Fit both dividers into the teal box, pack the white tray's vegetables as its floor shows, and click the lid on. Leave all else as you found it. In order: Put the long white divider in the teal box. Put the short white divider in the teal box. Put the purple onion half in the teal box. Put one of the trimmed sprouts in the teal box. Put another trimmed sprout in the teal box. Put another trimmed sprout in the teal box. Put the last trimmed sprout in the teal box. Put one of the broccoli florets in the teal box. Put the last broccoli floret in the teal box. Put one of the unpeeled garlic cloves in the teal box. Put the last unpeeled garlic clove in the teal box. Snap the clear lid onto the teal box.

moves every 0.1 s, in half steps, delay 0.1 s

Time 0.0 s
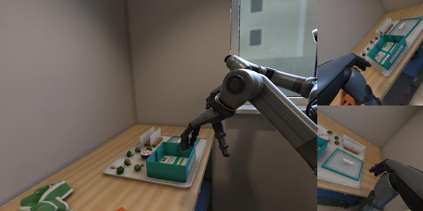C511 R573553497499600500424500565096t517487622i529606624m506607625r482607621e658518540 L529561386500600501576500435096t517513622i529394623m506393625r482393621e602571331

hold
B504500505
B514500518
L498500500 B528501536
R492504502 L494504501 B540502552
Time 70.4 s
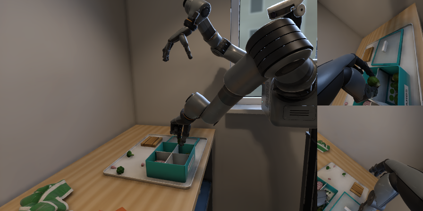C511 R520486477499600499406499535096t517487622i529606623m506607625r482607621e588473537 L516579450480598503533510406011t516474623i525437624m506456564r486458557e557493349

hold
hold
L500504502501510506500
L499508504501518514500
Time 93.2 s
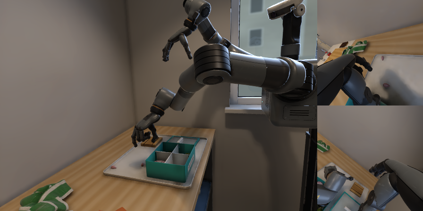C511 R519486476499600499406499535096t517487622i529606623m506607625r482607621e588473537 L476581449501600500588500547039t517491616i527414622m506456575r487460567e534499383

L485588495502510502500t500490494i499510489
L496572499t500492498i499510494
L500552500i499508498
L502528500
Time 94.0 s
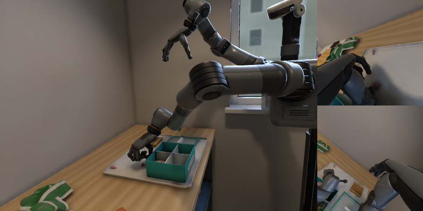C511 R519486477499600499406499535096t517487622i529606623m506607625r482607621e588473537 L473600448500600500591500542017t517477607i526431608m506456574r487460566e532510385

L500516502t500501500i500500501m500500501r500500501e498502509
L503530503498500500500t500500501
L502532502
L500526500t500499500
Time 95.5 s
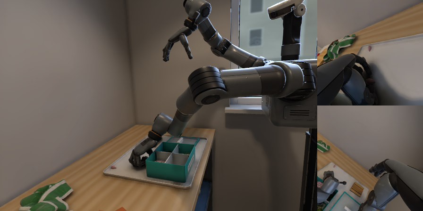C511 R520486477499600499406499535096t517487622i529606623m506607625r482607621e588473537 L473606449499600500591501542013t517474607i526433609m506456575r487460567e531513387

hold
Lt500498500i499504500
Lt500497500i499504500
Li499504501
Lt500496501i499504501
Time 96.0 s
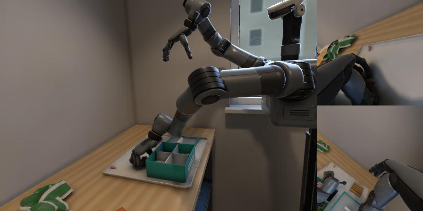C511 R520486477499600499406499535096t517487622i529606623m506607625r482607621e588473537 L473607449499600500591501541008t517472607i525438608m506456575r487460567e531513387

Li499505500
Lt500497500i499505500
Lt500497500i499505500
Lt500500501i500503500
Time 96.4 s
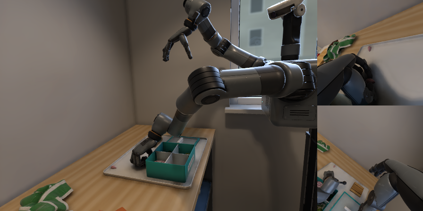C511 R520486477499600499406499535096t517487622i529606623m506607625r482607621e588473537 L473606449499600500591501541003t517469607i525443609m506456575r487460567e531513387

Lt501500500i500502499m500500499
Lt501498499i500503498m500500497r500500497
hold
Lt501496499i500504498m500500497r500500497
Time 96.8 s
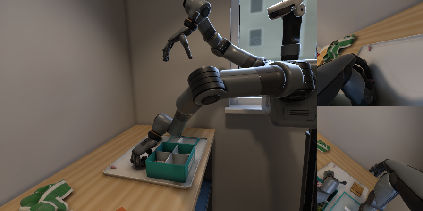C511 R520486477499600499406499535096t517487622i529606623m506607625r482607621e588473537 L472607449499600500591501542002t517468607i525444608m506456574r487460566e531513387

L502504500i500504499m500500497r500500497
L502492500
L502474500m500500497r500500497
L500446500t500497500m500500497r500500497
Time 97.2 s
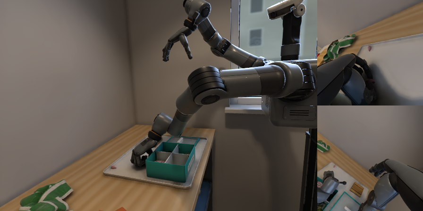C511 R520486477499600499406499535096t517487622i529606623m506607625r482607621e588473537 L473606449500600500591500541001t517468607i525444609m506456570r487460562e531513387

L503426497498498500500t500498500i500502499m500500497r500499498e506454488
L511412493492494502500m500500499
L520410489488490501500r500499501
L538424477488486501500m500500501
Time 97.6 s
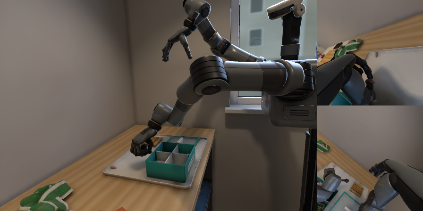C511 R519486477499600499406499535096t517487622i529606623m506607625r482607621e588473537 L474592448499600498590502543001t517468607i525444609m506456567r487459559e532505385

L557442464488486503500i500503499
L573470452486486503500t501496499i500504498e515472468
L580496447486486501500m500500499r500500499e513482475
L582514446488486501500i500505498
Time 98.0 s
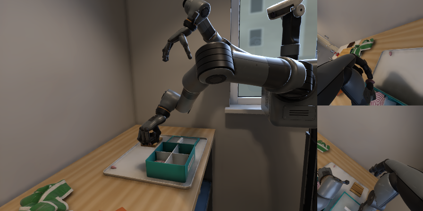C511 R519486477499600499406500535096t517487622i529606623m506607625r482607621e588473537 L485579441498599489585508552001t517468608i525445609m506456568r487459560e535498379

L580522447488486501500m500500498r500499498
L577524450488488501500t501496498
L570522455488488501500
L557516462490490502500e503502493
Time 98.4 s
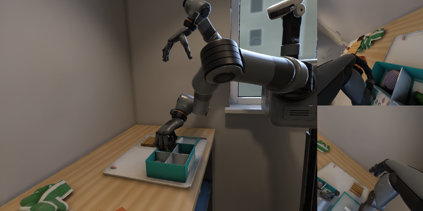C511 R519486477499600499406500535096t517487622i529606623m506607625r482607621e588473537 L502583430498598481580513559000t517467608i525445610m506456566r487458559e537498373

L539512475494494499500
L520506487
Lt501497499i500503498
Lm500500501r500501501
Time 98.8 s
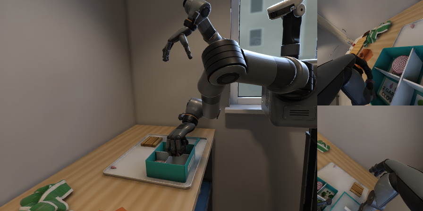C511 R520486477499600499406499535096t517487622i529606623m506607625r482607621e588473537 L511585424498597476577517562000t517467607i525445610m506456566r487458558e538498371

Lm500500502r500501502
L500502500
L502516500498500500500
L502534500498498500500
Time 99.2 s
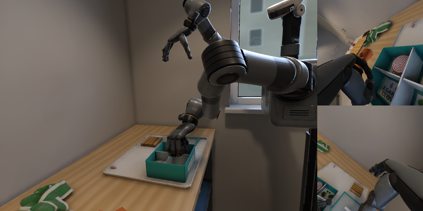C511 R519486477499600499406499535096t517487622i529606623m506607625r482607621e588473537 L511586424499597476577517562000t517467607i525445609m506456568r487459560e537499372

L500542500498498500500
L500542500
L500534500
L500524500
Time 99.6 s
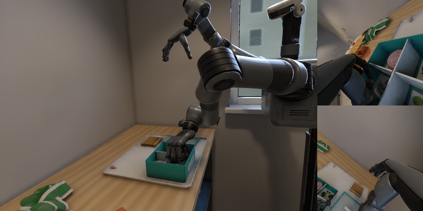C511 R519486477499600499406499535096t517487622i529606623m506607625r482607621e588473537 L511594424499597474576518562001t517467607i525445609m506456568r487459560e535504375

hold
L500502500
hold
hold
Lt500499500i500502499
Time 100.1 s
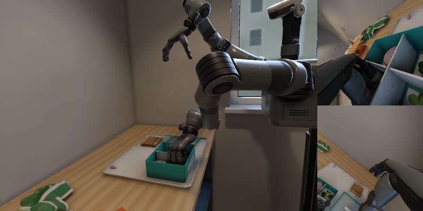C511 R519486477499600499406499535096t517487622i529606623m506607625r482607621e588473537 L511597424499597474576518562001t517467607i525445609m506456568r487459560e535505375

L500498500t500501500i500501500
L500496500i500499500
L500492500t500502500i500498500
L502476500t500502500i500497500
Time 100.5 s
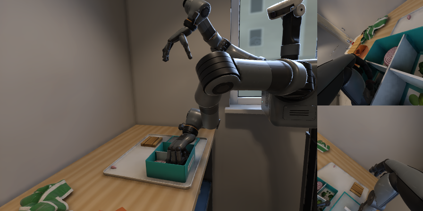C511 R519486477499600499406499535096t517487622i529606623m506607625r482607621e588473537 L511596423499597474576517562002t517469608i525445610m506456568r487459560e535505375

L500458500500502500500i500494500m500500503r500501503e508472492
L489442505502508498500t501500500m500500505r500501504
L477436505503516495500m500500505r500501505
L455454510505526495500m500500504
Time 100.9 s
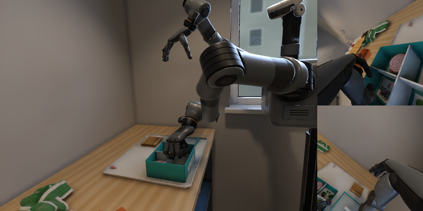C511 R520486477499600499406499535096t517487622i529606623m506607625r482607621e588473537 L508585424499597476580515558006t517470608i525439610m506456572r487460564e538498371

L438478514507532494500t500499500r500500502
L428496516506534492500i500500499r500500501
L426504519508534492500m500500501r500500501e508496490
L428508518508534492500e505496495
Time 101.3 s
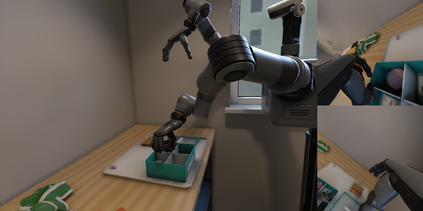C511 R519486477499600499406499535096t517487622i529606623m506607625r482607621e588473537 L496582427499598480591509540005t517469608i525438609m506456574r487460566e540496367

L428506518509534494500
L428506516509534494500
L428506516509534494500
L426508519508534492500
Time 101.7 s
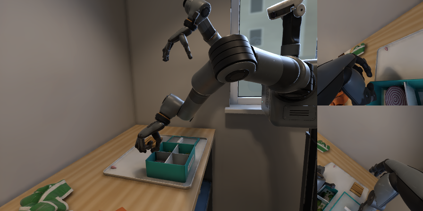C511 R520486477499600499406499535096t517487622i529606623m506607625r482607621e588473537 L480583431500599486599502516005t517469608i525438609m506456575r487460567e541496366

L426508519508534492500
L428508518509536494500e488506519
L428508518509536494500
L428508518508534492500
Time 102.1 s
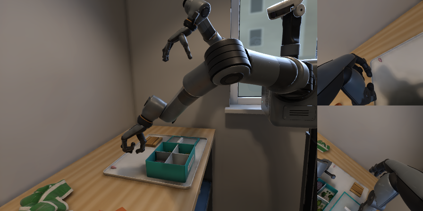C511 R519486477499600499406499535096t517487622i529606623m506607625r482607621e588473537 L464585435503600491599496489005t517469608i525438609m506456575r487460567e539498369

L430514516506534492500
L434526517509534494500
L446540514509530494500
L465544510505522495500
